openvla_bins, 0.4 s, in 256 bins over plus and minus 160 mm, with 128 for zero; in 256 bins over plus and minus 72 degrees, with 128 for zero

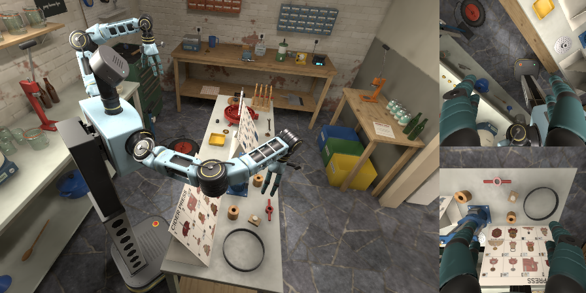R 199 138 922, -21 72 66, -15 64 -75, 112, tips 19 -66 131, 19 66 131, -19 66 131, -19 -66 131. L -359 -414 1184, -6 75 66, 66 52 -54, 112, tips 19 66 131, 19 -66 131, -19 -66 131, -19 66 131. Base. Camera 1022, 6 -75 -66

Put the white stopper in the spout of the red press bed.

129 130 127 128 128 128 255 128 128 128 128 128 128 128 128 128 128 128 128 129 129 125 128 128 128 255 128 128 128 128 128 128 128 128 128 128 128 128 128 128 128
